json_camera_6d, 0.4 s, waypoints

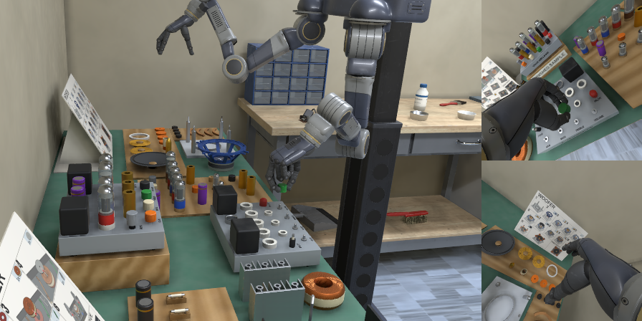R -244 -410 1823, -6 94 33, -97 3 -25, 96, tips 15 -12 123, 21 106 124, 4 106 125, -13 107 122, -28 104 102. L 107 66 1260, -6 94 33, 97 -2 23, 15, tips 15 -29 124, 23 -60 126, 6 -59 125, -10 -42 56, -22 -42 51. Base. Camera 595, 6 -94 -33
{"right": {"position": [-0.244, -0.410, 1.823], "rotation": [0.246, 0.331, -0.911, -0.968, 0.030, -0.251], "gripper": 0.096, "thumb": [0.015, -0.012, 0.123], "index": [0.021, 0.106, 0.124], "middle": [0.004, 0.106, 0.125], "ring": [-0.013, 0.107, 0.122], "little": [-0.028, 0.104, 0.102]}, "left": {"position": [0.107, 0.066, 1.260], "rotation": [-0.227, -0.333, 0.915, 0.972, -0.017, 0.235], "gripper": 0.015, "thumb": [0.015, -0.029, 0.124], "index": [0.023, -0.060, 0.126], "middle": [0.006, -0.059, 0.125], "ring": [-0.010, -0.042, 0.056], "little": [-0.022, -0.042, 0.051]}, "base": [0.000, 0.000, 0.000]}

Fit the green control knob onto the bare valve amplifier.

{"right": {"position": [-0.244, -0.410, 1.823], "rotation": [0.246, 0.330, -0.911, -0.968, 0.030, -0.251], "gripper": 0.096, "thumb": [0.015, -0.012, 0.123], "index": [0.021, 0.106, 0.124], "middle": [0.004, 0.106, 0.125], "ring": [-0.013, 0.107, 0.122], "little": [-0.028, 0.104, 0.102]}, "left": {"position": [0.125, 0.111, 1.266], "rotation": [-0.245, -0.329, 0.912, 0.968, -0.027, 0.251], "gripper": 0.001, "thumb": [0.017, -0.046, 0.119], "index": [0.022, -0.052, 0.123], "middle": [0.006, -0.053, 0.122], "ring": [-0.011, -0.043, 0.056], "little": [-0.021, -0.041, 0.052]}, "base": [0.000, 0.000, 0.000]}
